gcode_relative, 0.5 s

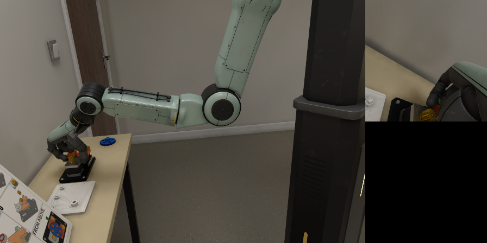R 520 385 894, 16 -14 -98, 87 49 7, 17, tips 22 30 129, 23 80 131, 8 52 84, -13 48 75. Base. Camera -307 644 1313, 69 -62 -36, -68 -73 -6

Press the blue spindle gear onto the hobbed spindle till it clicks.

G91 G1 X12.9 Y-18.9 Z42.5 A3.7 B-2.7 C1.2 S15.5
M100 (middle) 0.0 -0.1 2.8
M100 (ring) 0.0 -0.1 1.7
